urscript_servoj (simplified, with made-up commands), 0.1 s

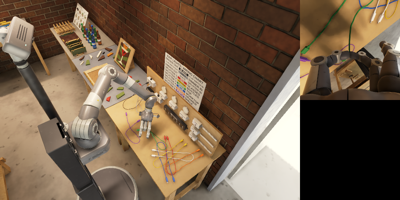R joints -46 74 -44 97 -118 -70 -52, 480 51 936, -40 -25 -88, -49 -75 44, 0, tips 0 -12 159, 30 94 176, 0 6 161, -30 95 176. Torso joints 987. Base. Camera 19 -713 2280, 38 56 -74, 83 -56 0
servoj([-0.8092, 1.2843, -0.7666, 1.6849, -2.0650, -1.2210, -0.9002])
rq_move(255)
set_thumb([0.000, -0.012, 0.159])
set_index([0.030, 0.094, 0.176])
set_middle([0.000, 0.006, 0.161])
set_ring([-0.030, 0.095, 0.176])
set_torso([0.987])
set_base([0.000, 0.000, 0.0000])

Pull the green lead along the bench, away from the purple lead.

servoj([-0.8720, 1.2612, -0.7827, 1.7695, -2.1112, -1.1034, -1.0869])
set_thumb([0.000, 0.005, 0.147])
set_index([0.030, 0.095, 0.176])
set_middle([0.000, -0.020, 0.141])
set_base([0.000, 0.000, -0.0002])
